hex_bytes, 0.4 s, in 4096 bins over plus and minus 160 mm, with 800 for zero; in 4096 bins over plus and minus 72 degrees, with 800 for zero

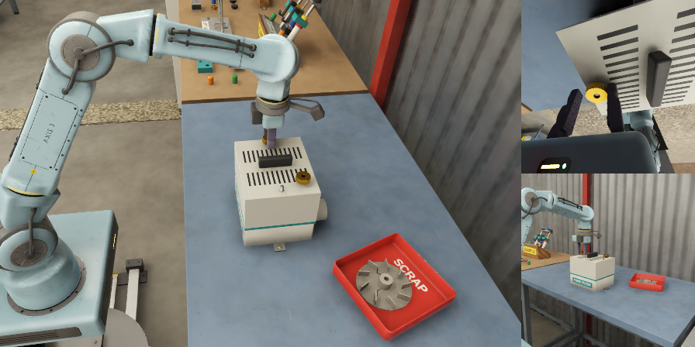R 39 551 696, 0 100 0, 13 0 -99, 39. Base. Camera 715, 2 68 73, 100 -3 0

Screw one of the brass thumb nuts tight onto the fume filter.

89A7CE7FE8008002E274D800800800
